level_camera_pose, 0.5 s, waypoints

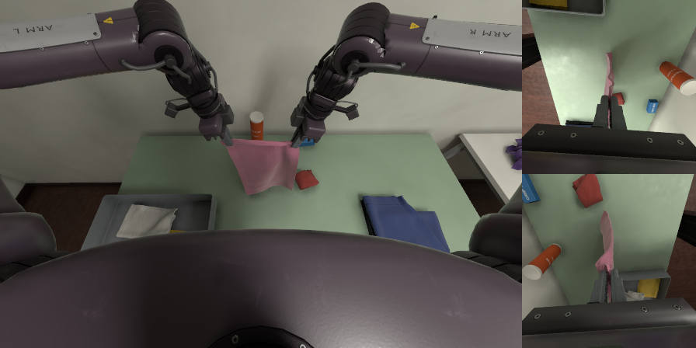R 104 421 329, -21 98 0, 1 0 -100, 6. L -96 413 330, 21 98 0, 0 0 100, 3. Base. Head 0 62. Camera 842, 0 88 47, 100 0 0
R526605332479598500501500400006 L476603332521598500500500600003 B500500500 E500500

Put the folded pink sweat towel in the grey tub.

R526605332479598500501500400004 L476603333521598500500500600000
